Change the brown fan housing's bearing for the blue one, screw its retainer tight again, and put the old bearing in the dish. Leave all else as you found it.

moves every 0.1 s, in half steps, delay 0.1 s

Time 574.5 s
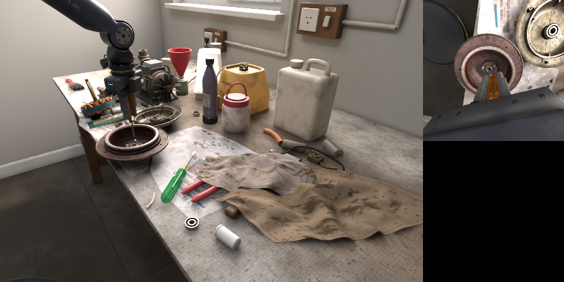C529 R441586440500600500516500599019e396467400

R499498497500382500500
R499498497500382500500
R499498497500382500500
R501498498501382498500
R501498498501382498500
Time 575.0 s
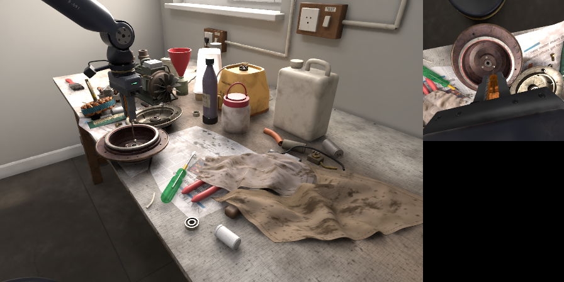C529 R441586439500600500418500557019e396467400

R501498498500382500500
R501500498500384500500
R501500498500382500500
R498498499500380500500
R498498499501382498500
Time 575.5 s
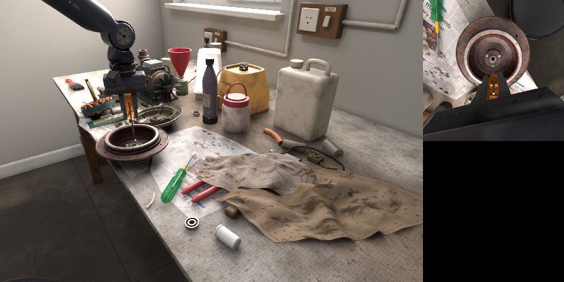C529 R441586439500600500413500451019e396468400

R500498500501382498500
R500498500500382500500
R498498499500380500500
R498498499500382500500
R498500499501392498500
